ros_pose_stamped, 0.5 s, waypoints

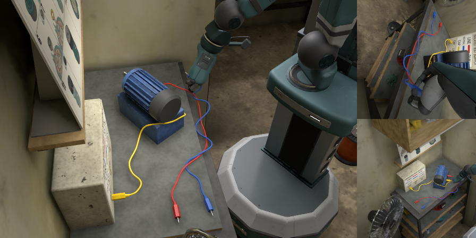R 388 -193 65, -13 -54 -83, 85 37 -37, 2, tips 19 34 107, 19 56 108, 7 45 61. Base. Camera 948 383 781, -44 -50 -74, -75 66 0
pose: {position: {x: 0.3877, y: -0.1926, z: 0.0650}, orientation: {x: 0.490, y: 0.822, z: -0.276, w: 0.088}}
gripper: {position: 0.0017}
thumb: {thumb_x: 0.0186, thumb_y: 0.0336, thumb_z: 0.1065}
index: {index_x: 0.0185, index_y: 0.0557, index_z: 0.1085}
middle: {middle_x: 0.0067, middle_y: 0.0449, middle_z: 0.0614}
base: {forward: 0.0000, left: 0.0000, turn_left: 0.000}

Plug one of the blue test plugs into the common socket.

pose: {position: {x: 0.4059, y: -0.1530, z: 0.0580}, orientation: {x: 0.255, y: 0.904, z: -0.324, w: 0.112}}
gripper: {position: 0.0000}
thumb: {thumb_x: 0.0182, thumb_y: 0.0420, thumb_z: 0.1005}
index: {index_x: 0.0221, index_y: 0.0413, index_z: 0.0989}
middle: {middle_x: 0.0067, middle_y: 0.0450, middle_z: 0.0614}
base: {forward: -0.0001, left: 0.0000, turn_left: 0.000}
